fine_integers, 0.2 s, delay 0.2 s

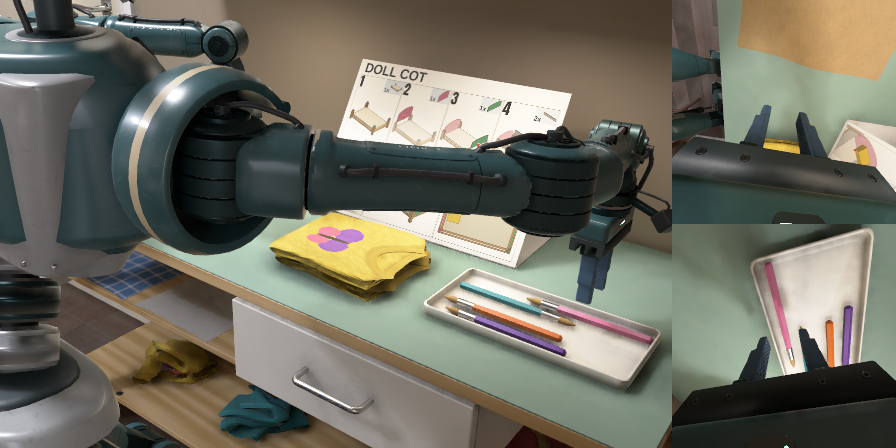R 544 -428 62, 0 0 -100, -100 -4 0, 41. L 427 185 129, 0 0 -100, 100 0 0, 36. Base. Camera -386 -737 568, 70 58 -41, 65 -76 1
54355,-42769,6187,-22654,21745,66,4123,42710,18510,12941,22181,22244,85,3623,0,0,0

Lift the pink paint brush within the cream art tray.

54351,-42659,4118,-22654,21745,66,1764,42711,18506,12940,22182,22243,84,3623,-18,12,2
